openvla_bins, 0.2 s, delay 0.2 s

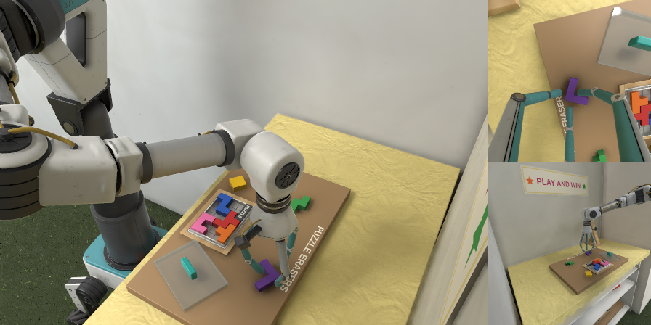R 60 219 876, 5 75 66, -29 -62 73, 38, tips 0 -25 200, 22 13 199, -22 13 199. Camera 800, -4 -75 -66

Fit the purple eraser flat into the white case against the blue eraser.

128 130 130 128 128 128 37 128 130 128 127 127 128 130 128 128
